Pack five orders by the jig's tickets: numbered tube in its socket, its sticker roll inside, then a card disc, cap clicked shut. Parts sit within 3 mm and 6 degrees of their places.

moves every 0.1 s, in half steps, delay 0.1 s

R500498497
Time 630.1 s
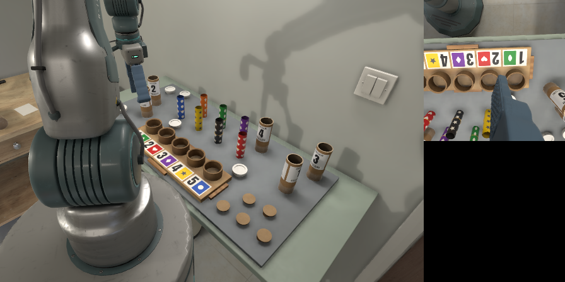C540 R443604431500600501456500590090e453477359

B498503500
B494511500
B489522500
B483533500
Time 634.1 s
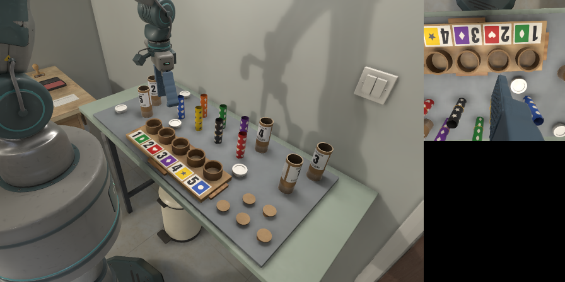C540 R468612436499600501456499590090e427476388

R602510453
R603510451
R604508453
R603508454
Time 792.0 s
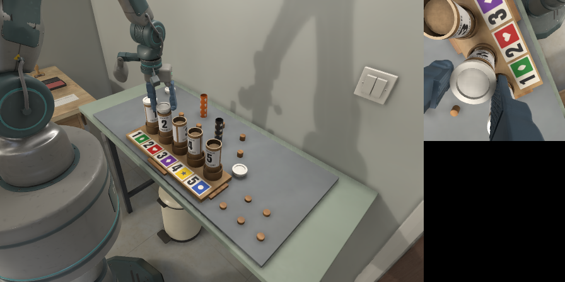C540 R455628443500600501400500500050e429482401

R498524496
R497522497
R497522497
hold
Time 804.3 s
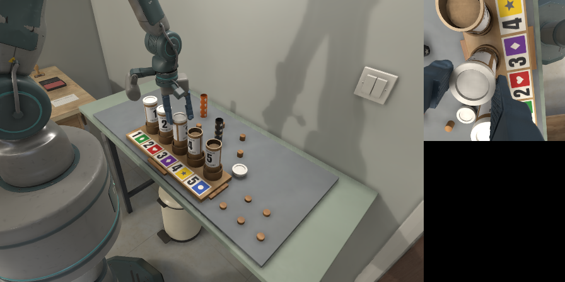C540 R470628426503600501405504470050e436480392

R498500496501500501500
R496504493
R497508494
R497508497500500500500
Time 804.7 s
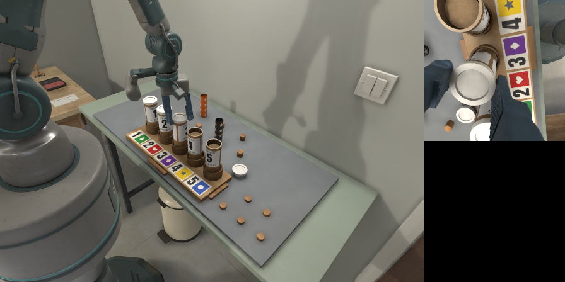C540 R470629426503600502405503470050e437481393

hold
hold
hold
R500500497499500501516
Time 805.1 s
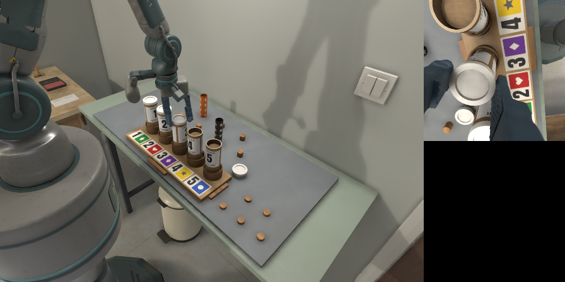C540 R470630426503600502405503470050e437481393

hold
hold
hold
hold
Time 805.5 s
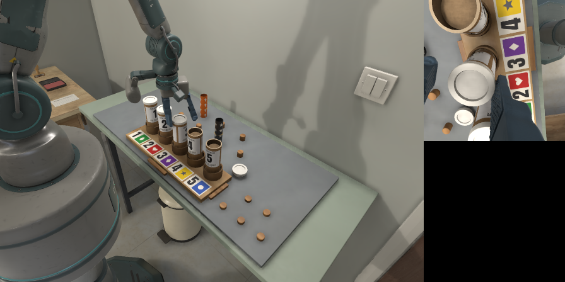C540 R470630426502600501405502470066e437481393

hold
R497484497
R496458499
R503442494503494500500
R518440487503486500500
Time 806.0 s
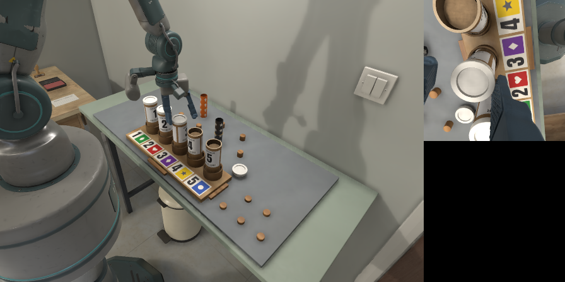C540 R470625426502600501405503470066e433478389

R546450474500472500500
R572462464499454501500
R592476454499442501500
R599490450497438500500
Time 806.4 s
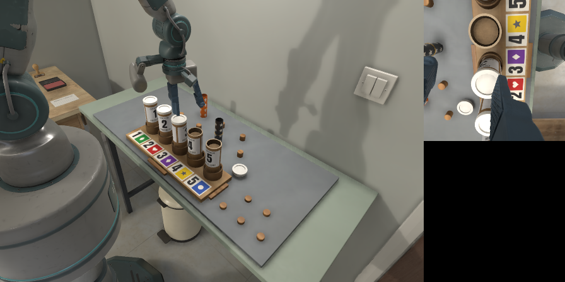C540 R482615420501600503416502446066e435477382

R599500450499438499500
R597510451499438499500
R596522450499438499500
R593534453499440499500
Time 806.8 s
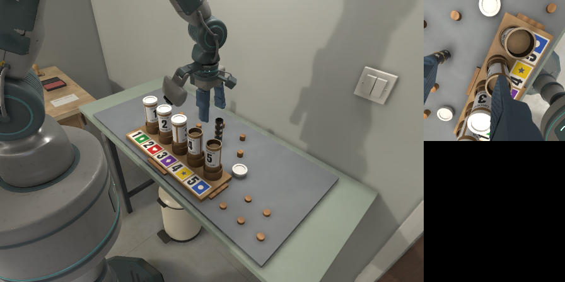C540 R506617408499600502454501411066e448482379

R586548457497444497500
R577562462497450497500
R563576468498460496500
R549590474500468497500
